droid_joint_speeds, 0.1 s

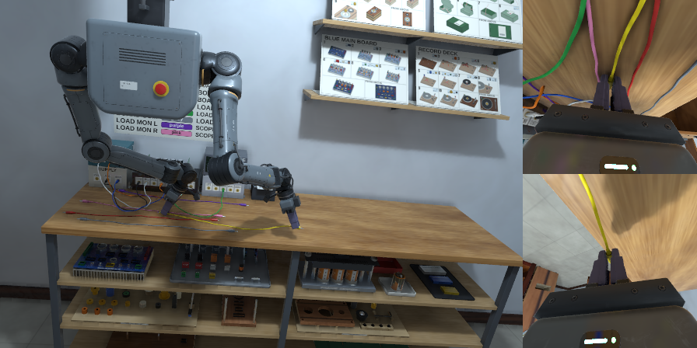R joints -38 1 39 107 2 -70 75, 91 -578 873, -12 -40 -91, 96 -29 0, 10. L joints 14 -2 -80 70 18 -98 136, 254 -36 817, 9 41 -91, -98 22 0, 10. Torso joints 605. Base. Camera -1291 -240 1549, 94 -12 -32, -9 -99 11

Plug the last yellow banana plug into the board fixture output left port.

[-0.06, -0.08, 0.10, 0.10, -0.25, 0.15, -0.17, 1.00, 0.07, 0.10, -0.05, 0.37, 0.04, -0.31, -0.02, 1.00, 0.001, 0.000, 0.000, 0.00]
